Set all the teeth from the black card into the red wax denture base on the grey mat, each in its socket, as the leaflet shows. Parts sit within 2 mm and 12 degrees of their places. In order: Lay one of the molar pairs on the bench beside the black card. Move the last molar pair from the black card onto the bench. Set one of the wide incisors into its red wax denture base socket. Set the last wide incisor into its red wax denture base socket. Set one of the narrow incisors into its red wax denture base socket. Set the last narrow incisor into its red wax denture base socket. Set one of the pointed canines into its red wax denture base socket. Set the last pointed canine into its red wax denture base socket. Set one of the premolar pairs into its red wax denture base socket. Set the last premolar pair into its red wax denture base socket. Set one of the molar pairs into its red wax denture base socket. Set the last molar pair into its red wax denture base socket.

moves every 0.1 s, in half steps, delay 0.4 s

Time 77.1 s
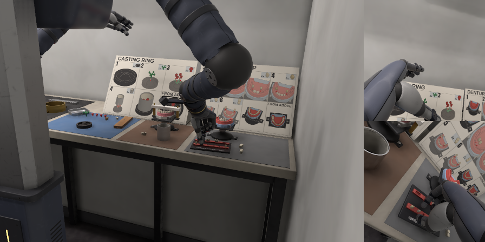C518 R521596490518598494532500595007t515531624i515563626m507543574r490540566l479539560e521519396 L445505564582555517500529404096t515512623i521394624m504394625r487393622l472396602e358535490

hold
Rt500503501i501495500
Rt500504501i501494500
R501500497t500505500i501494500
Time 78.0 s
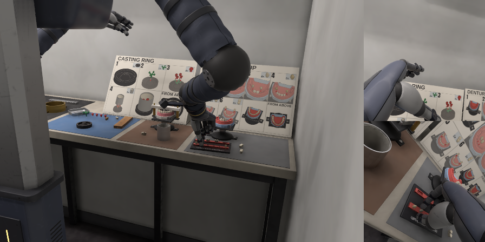C518 R521597489518598494532500595001t515535625i516559626m507543574r490540566l479539560e521519396 L445505564582555517500529404096t515512623i521394624m504394625r487393622l472396602e358535490

Rm500500497r500500497
Rt501505498m500500497l500500497
Ri501492498m500500497r500500497
R499502498m500500497r500500497l501500498
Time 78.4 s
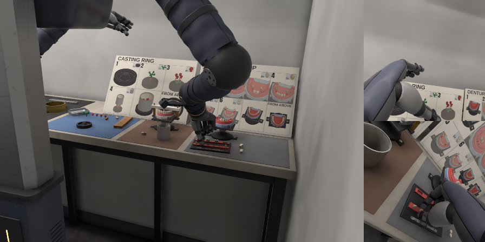C518 R520597489518598494532500595000t515539625i516557626m507543574r490540566l479539560e521519396 L445505564582555517500529404096t515512623i521394624m504394625r487393622l472396602e358535490

Rm500500497l501501498
hold
Rm500501498r500501498l500501498
hold
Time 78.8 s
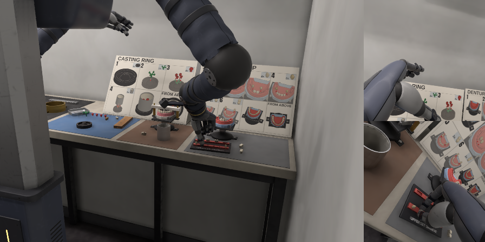C518 R521597490518598494532500595000t515539624i516554626m507544570r490540563l479539556e521519396 L445505564582555517500529404096t515512623i521394624m504394625r487393622l472396602e358535490

hold
R499500498
R499496498
R499494498
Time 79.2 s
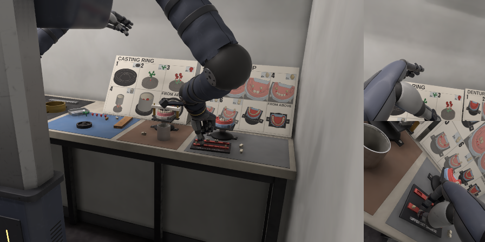C518 R521597490518598494532500595000t515539624i516554626m507544567r490541560l479541554e521519396 L445505564582555517500529404096t515512623i521394624m504394625r487393622l472396602e358535490

R500486500500502500500
R503466503500506500500
R506446508502510499500
R512438517502522499500
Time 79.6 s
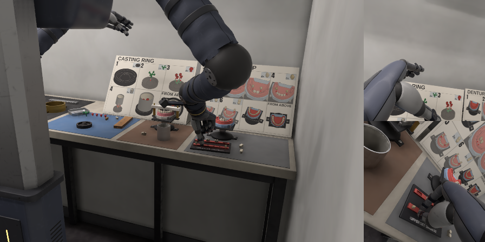C518 R521597489518598494532500595000t515539624i516554626m507545567r490541560l479541554e521519396 L445505564582555517500529404096t515512623i521394624m504394625r487393622l472396602e358535490

R518438527502532499500
R524448535504536498500
R529460540503536497500e483534545
R530470543501536497500e483536556
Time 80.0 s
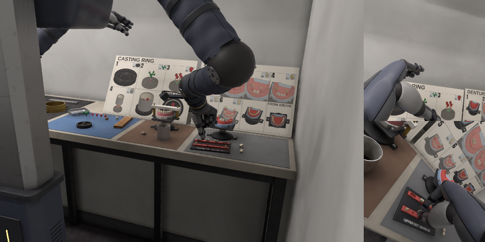C518 R522588490518598494538499593000t515539624i516553626m507545567r490541560l479541554e522518396 L445505564582555517500529404096t515512623i521394624m504394625r487393622l472396602e358535490

R534480546501536497500e478536564
R538488551503536497500e477534571
R540494555503534497500
R534506546501526497500
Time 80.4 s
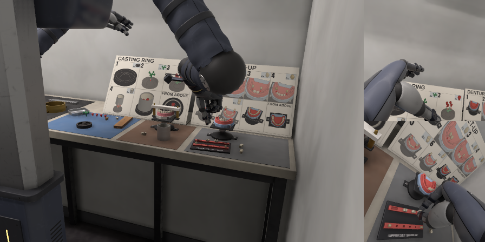C518 R528577499517598491564496577000t515539624i516553626m507545567r490541560l479541554e518525405 L445505564582555517500529404096t515512623i521394624m504394625r487393622l472396602e358535490

R527516536502516499500
R516514521502508499500
R509506509
hold
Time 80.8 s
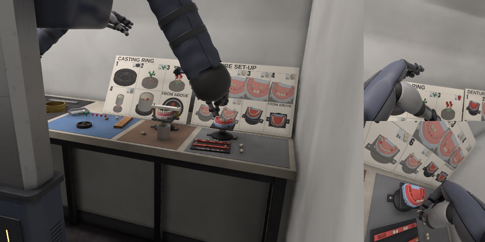C518 R535575509516598488580494560000t515539624i516553626m507545567r490541560l479541554e513532420 L445505564582555517501529404096t515512623i521394624m504394625r487393622l472396602e358535490

R500500500500500500500
hold
hold
R499502498
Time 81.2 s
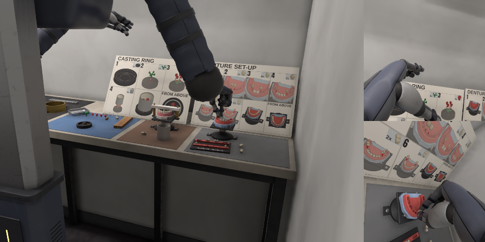C518 R539578514515598488583494555000t515539624i516553626m507545567r490541560l479541554e512532424 L445505564582555517500529404096t515512623i521394624m504394625r487393622l472396602e358535490

R499504498500502500500
R499506498
R500508500
R500510500
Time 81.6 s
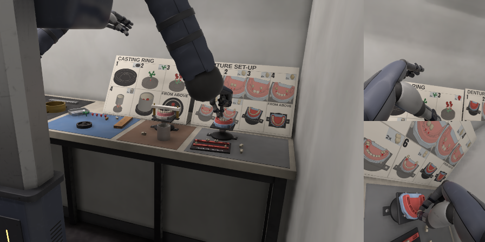C518 R538578513515598488583494555000t515539624i516553626m507545567r490541560l479541554e512532424 L445505564582555517500529404096t515512623i521394624m504394625r487393622l472396602e358535490

R500508500
R499506498
R499506498
hold
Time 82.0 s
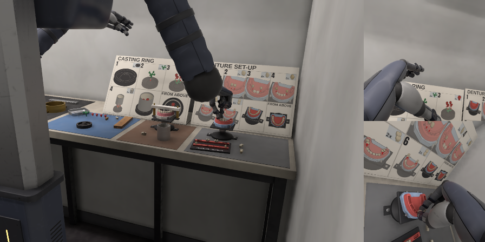C518 R538580513515598488584494554000t515539624i516553626m507545567r490541560l479541554e511533424 L445505564582555517500529404096t515512623i521394624m504394625r487393622l472396602e358535490

R498502501
hold
hold
hold
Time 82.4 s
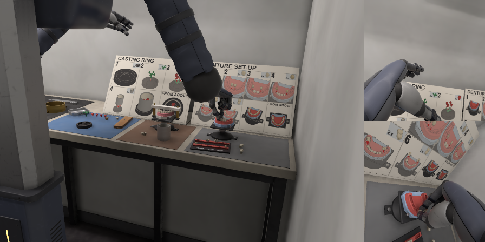C518 R538581513515598488584494554000t515539624i516553626m507545567r490541560l479541554e511533424 L445505564582555517500529404096t515512623i521394624m504394625r487393622l472396602e358535490

Rt500503499i500497499
Rt499500500i500499500
Rt500498500i500501500
Rt500497500i500502500
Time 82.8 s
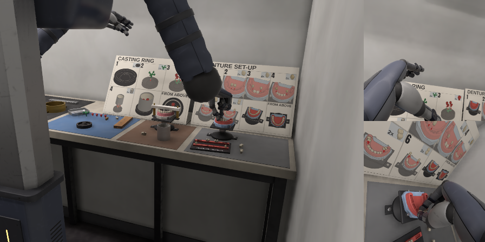C518 R538581513515598488584494554000t515539624i516553626m507545567r490541560l479541554e511533424 L445505564582555517500529404096t515512623i521394624m504394625r487393622l472396602e358535490

Rt501496500i500504500
Rt500493500i498511500m500500502r500500502l500500501
Rt500495500i499508499m500499504r500499504l500500502
Rt500497500i499505499l500500503
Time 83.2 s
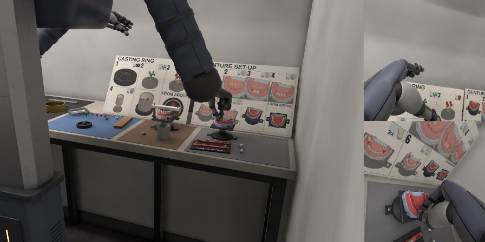C518 R538581513515598488584494554000t515537624i516555626m507545567r490541560l479541554e511533424 L445505564582555517500529404096t515512623i521394624m504394625r487393622l472396602e358535490

Rm500499504r500500504
Rm500499503r500500502
Rm500500502r500500502l500500502
Ri500499500m500500502
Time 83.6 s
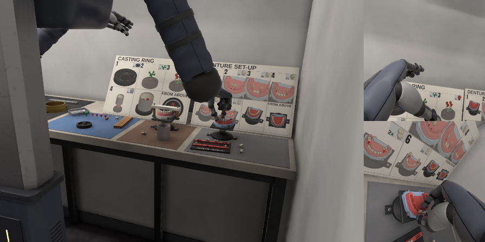C518 R538581513515598488584494554007t515531624i515563625m507544570r490540563l478541555e511533424 L445505564582555517500529404096t515512623i521394624m504394625r487393622l472396602e358535490

R500492500
R500482500l501498502
R501474488500498500500
R503472468500492500500l500499501
R506480449498484501500
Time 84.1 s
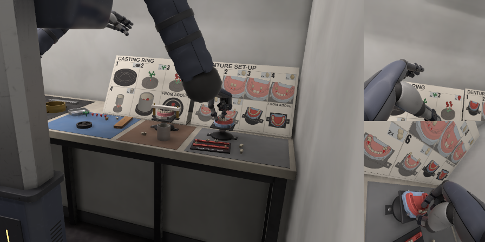C518 R538581513515598488584494554007t515531624i515563625m507543574r490540566l478541558e511533424 L445505564582555517500529404096t515512623i521394624m504394625r487393622l472396602e358535490

R507494436498472501500e540460419
R506506434497466503500
R504514439497464503500
R503522448497462503500
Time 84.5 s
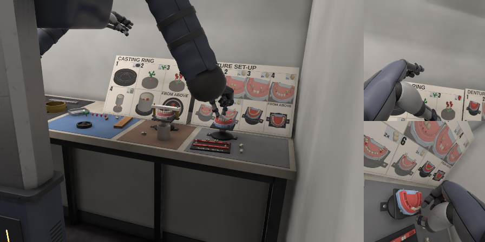C518 R539575507516598488580494560007t515531624i515562625m507543574r490540566l478539560e515530416 L445505564582555517500529404096t515512623i521394624m504394625r487393622l472396602e358535490

R501530453497462503500
R503538457498464501500
R504548459498464501500
R501554469496470502500
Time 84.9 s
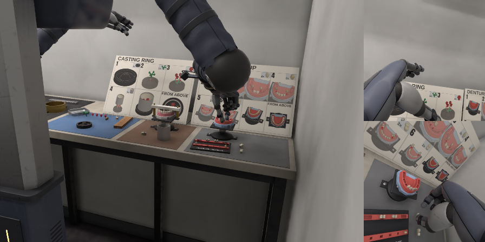C518 R540578494517598491560497580007t515531624i515562625m507543574r490540566l478539560e524518399 L445505564582555517500529404096t515512623i521394624m504394625r487393622l472396602e358535490

R501552482498480501500
R501538493500488500500
R501520497500494500500
R500508500
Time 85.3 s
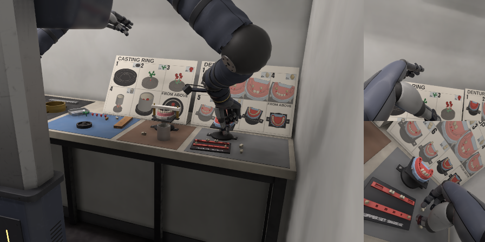C518 R541588486518598493537499593007t515531624i515562625m507543574r490540566l478539560e529509392 L445504564582555517500529404096t515512623i521394624m504394625r487393622l472396602e358535490

hold
hold
hold
R499508498
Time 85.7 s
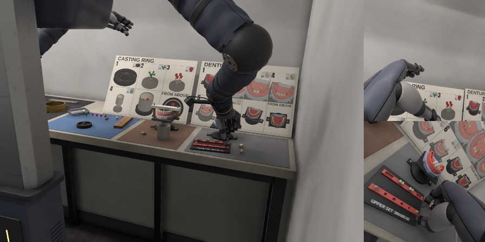C518 R541594485519598494532500595007t515531624i515562625m507543574r490540566l478539560e528510392 L445505564582555517500529404096t515512623i521394624m504394625r487393622l472396602e358535490

R499516498500498500500
R499516498
R500512500
hold
R500502500
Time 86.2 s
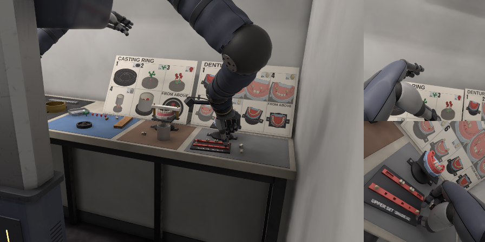C518 R541595484519598494532500595007t515531624i515562625m507543574r490540566l478539560e528511393 L445505564582555517500529404096t515512623i521394624m504394625r487393622l472396602e358535490

hold
hold
Rt500503500i501496500
Rt500504500
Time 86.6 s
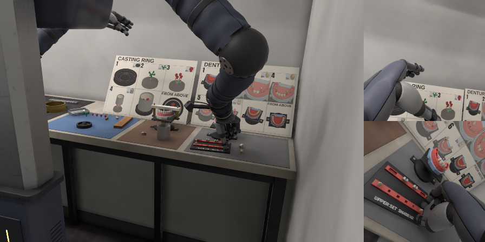C518 R541598484519598494531500595007t515531624i515562625m507543574r490540566l478539560e527512393 L445505564582555517500529404096t515512623i521394624m504394625r487393622l472396602e358535490

Rt500504500i501495500
Rt500504500i500495500
Rt500504500i499500500
Rt500504500
Rt500504500
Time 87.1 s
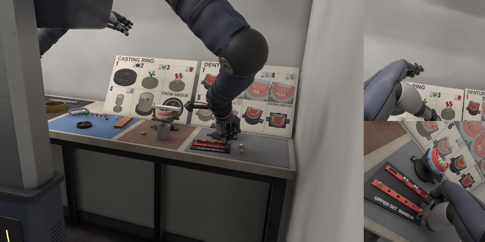C518 R541598484519598494531499595002t515534624i516559626m507543574r490540566l478539560e527512393 L445505564582555517500529404096t515512623i521394624m504394625r487393622l472396602e358535490

Rt500501499i501495499
Rt500502499i501493498m500500498r500501498l501500498
Rm500500497r500500497
Rt500502499m500500497l501500497
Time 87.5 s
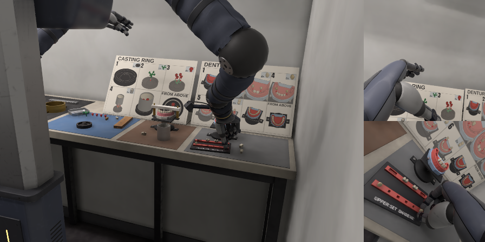C518 R541597484519598494531499595000t515538624i516559626m507543574r490540566l478539560e527512393 L445505564582555517500529404096t515512623i521394624m504394625r487393622l472396602e358535490

Rt500503499m500500497r500500497
Rm500500497l500501498
hold
R500498500r500501499
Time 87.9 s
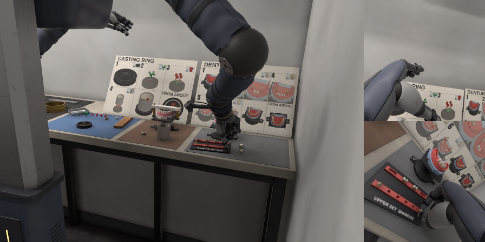C518 R541597484519598495531499595000t515538624i516556625m507543571r490540563l479539557e527512393 L445505564582555517500529404096t515512623i521394624m504394625r487393622l472396602e358535490

R500494500l500500499
R500490500
R500486500
R501472502500496500500
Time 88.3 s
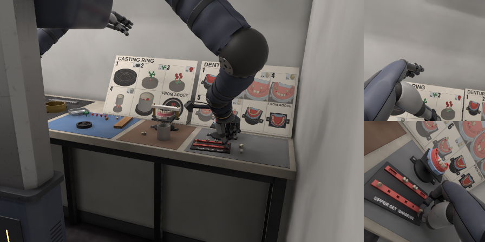C518 R541597484519598495531499595000t515539624i516556625m507543569r490540561l479540556e527512393 L445505564582555517500529404096t515512623i521394624m504394625r487393622l472396602e358535490

R501454506500490500500
R501446513500480500500e552442508
R503446521503472501500e560430517
R505454526503468501500
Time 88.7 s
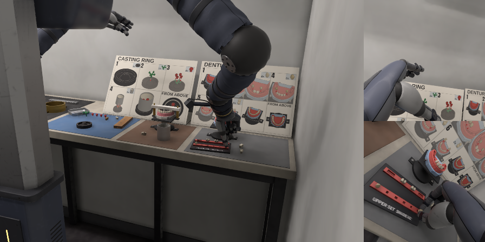C518 R541592485519598495529499596000t515538624i516555625m507543569r490541561l479540555e529509392 L445505564582555517500529404096t515512623i521394624m504394625r487393622l472396602e358535490

R505462531503466501500t501504499m500500499
R505470537503468501500r499501499
R506476539503468501500
R507480541503466501500m500501499l500500499
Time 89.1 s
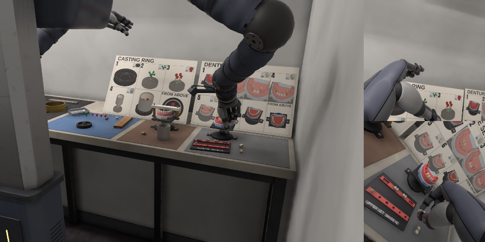C518 R541582489519598500511498599000t515538624i516555625m507543569r490541561l479540555e541496396 L445505564582555517500529404096t515512623i521394624m504394625r487393622l472396602e358535490

R510486542503468501500r500500499
R511492543503472501500m500500499
R509498544503474501500e512496547
R508502542503478501500e506504539
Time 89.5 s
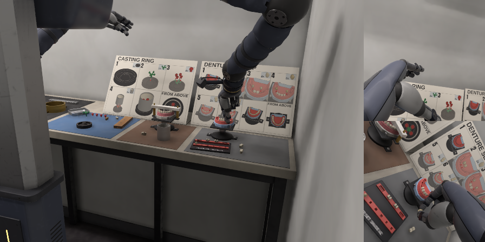C518 R543576499518598507482496598000t515539624i516555625m507544568r490542560l478540554e549485406 L445505564582555517501529404096t515512623i521394624m504394625r487393622l472396602e358535490

R505510537503484501500e500516535
R504514529501490502500
R500510515501494502500
R501504506
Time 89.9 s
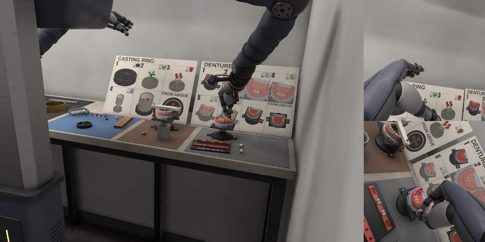C518 R545576508516598511466495594000t515539624i516555625m507544567r490541559l478540554e552483416 L445505564582555517501529404096t515512623i521394624m504394625r487393622l472396602e358535490

hold
hold
hold
R501502502500502500500
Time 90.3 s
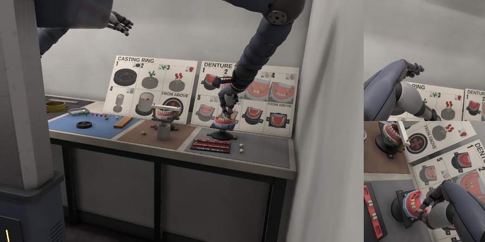C518 R545578512515598513461494592000t515539624i516555625m507544567r490541559l478540554e552486420 L445505564582555517500529404096t515512623i521394624m504394625r487393622l472396602e358535490

R503506503
R503508501500502500500
R500508500
R498508501
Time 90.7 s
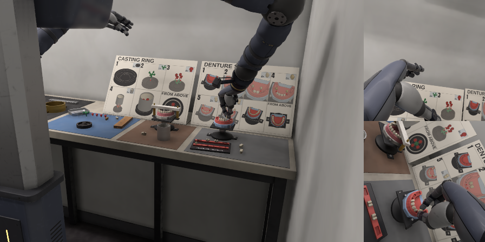C518 R545578512515598513462494592000t515539624i516555625m507544567r490541559l478540554e552487420 L445505564582555517500529404096t515512623i521394624m504394625r487393622l472396602e358535490

R500508500
R500508500
R499506498
hold
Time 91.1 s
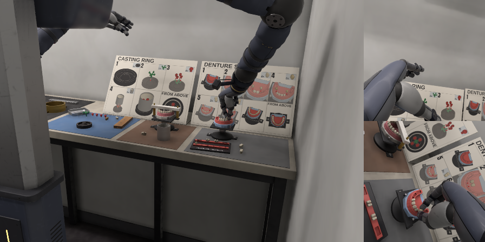C518 R546580512515598513463494593000t515539624i516555625m507544567r490541559l478540554e551488420 L445505564582555517500529404096t515512623i521394624m504394625r487393622l472396602e358535490

hold
R500502500
Rt501503499i500498500
Rt500501500i500499500
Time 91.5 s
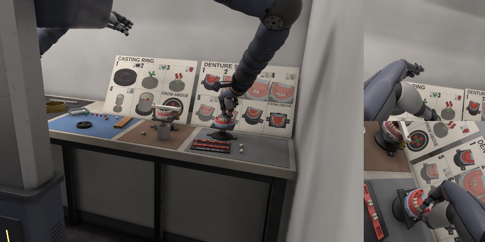C518 R546581512515598513463493593000t516539624i516555625m507544567r490541559l478540554e551489420 L445505564582555517500529404096t515512623i521394624m504394625r487393622l472396602e358535490

Rt500499500i500501500
Rt500497500i500502499
Rt500496500i500503500
Rt500496500i499504500
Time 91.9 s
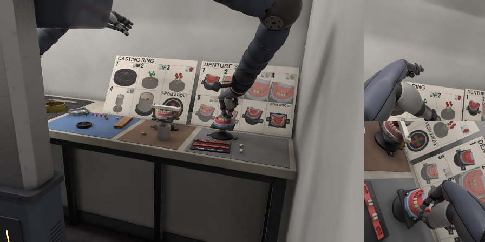C518 R546581512515598513463494593000t516539624i516556625m507544567r490541559l478540554e551489420 L445505564582555517500529404096t515512623i521394624m504394625r487393622l472396602e358535490

Ri499503500
Rt500497500m500500502r500500501l500500501
Ri500502500m500499503r500500502l501499502
Rt500497501i500502501m499500505r500500503l501498503
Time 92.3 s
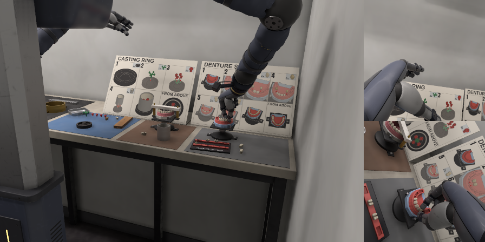C518 R546582512515598513463494593000t515536624i516558625m507544567r490541559l478540554e551489420 L445505564582555517500529404096t515512623i521394624m504394625r487393622l472396602e358535490

R500496500i500502501m499500505r500501503l501499503
R500488500m500500502r500500502
R497478499m500500502r500500502l500500502
R484474489500504500500
R471476478498506501500m500500502r500500502
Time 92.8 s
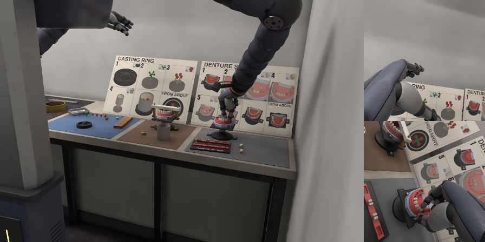C518 R546582512515598513463494593005t515532624i516562625m506543571r490541562l479539556e551489420 L445505564582555517500529404096t515512623i521394624m504394625r487393622l472396602e358535490

R460484474497512499500r500499501l500501501
R457494473499518498500r500499501
R457498473500522500500r500499501
R457502471497526499500e471544454
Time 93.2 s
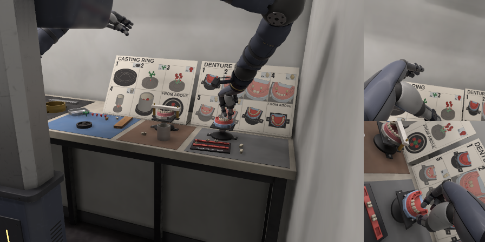C518 R544577511515598512464494593007t515531625i516562626m506543573r490541564l479538559e552485417 L445505564582555517500529404096t515512623i521394624m504394625r487393622l472396602e358535490

R453508468497530499500
R455514467497534499500
R456516469497534499500
R457522471497534499500
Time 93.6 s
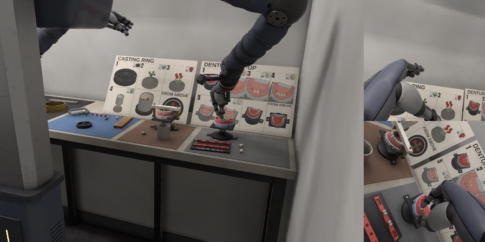C518 R534575504517598509478495597006t515531625i516562626m506543574r490540566l478539559e548491408 L445505564582555517500529404096t515512623i521394624m504394625r487393622l472396602e358535490

R457530473497534499500
R460542474497532499500
R463552475496530500500
R473552484497522499500
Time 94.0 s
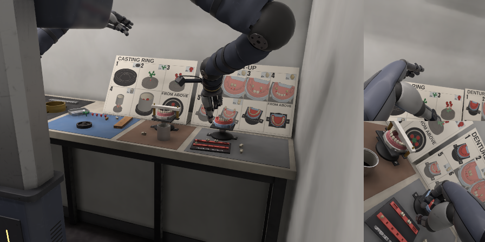C518 R524579497518598502503497600006t515531625i516562626m506543574r490540566l478539559e537505399 L445505564582555517500529404096t515512623i521394624m504394625r487393622l472396602e358535490

R486544493499512498500
R495530498498506501500
R500514500
R500504500500500500500
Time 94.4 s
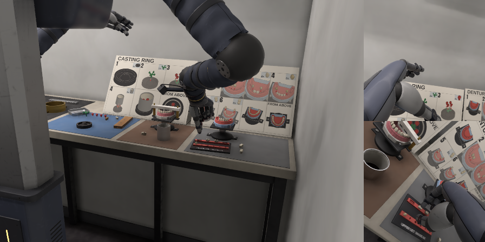C518 R516589491518598496527499596006t515531625i516562626m506543574r490540566l478539559e521518395 L445505564582555517500529404096t515512623i521394624m504394625r487393622l472396602e358535490

hold
hold
hold
R500508500
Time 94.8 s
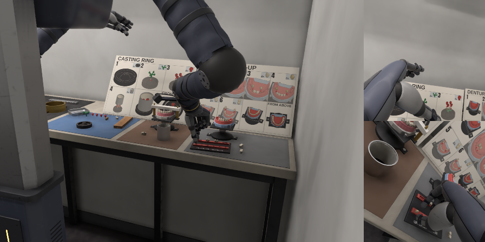C518 R515594490518598494531500595006t515531625i516562626m506543574r490540566l478539559e518521395 L445505564582555517500529404096t515512623i521394624m504394625r487393622l472396602e358535490

R500516500
R500516500
R500512500
hold
